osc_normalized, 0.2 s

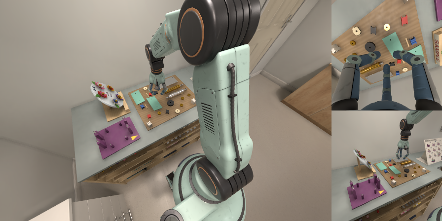R 496 -17 181, 0 0 -100, 84 54 0, 34, tips 0 -25 146, 22 13 147, -22 13 147. Base. Camera 33 176 691, 50 -27 -82, -47 -88 0

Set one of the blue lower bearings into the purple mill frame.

[0.061, 0.088, -0.079, 0.000, 0.000, 0.000, 0.52, 0.000, 0.000, 0.000, 0.000, 0.000, 0.000, 0.000, 0.000, 0.000, 0.000, 0.000, 0.000]
